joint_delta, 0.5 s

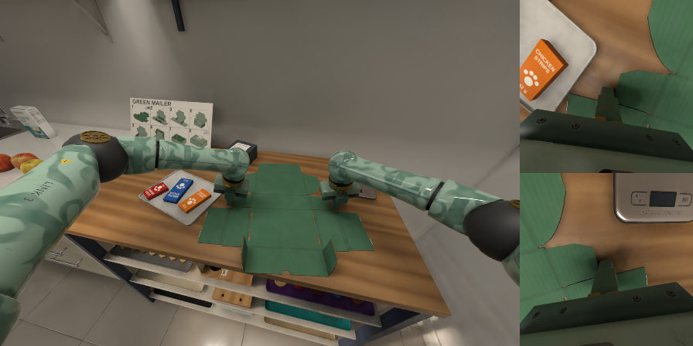R joints 86 21 -94 65 98 -95 69, 612 -180 15, 17 -17 -97, 13 -97 19, 0. L joints 97 26 -114 81 108 -89 91, 557 206 15, 10 23 -97, 14 -97 -22, 0. Torso joints 336. Base. Head 11 39. Camera 150 16 504, 76 14 -63, 18 -98 0

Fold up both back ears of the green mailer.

R501491499503503497512501 L500487503493507497504500 E499500
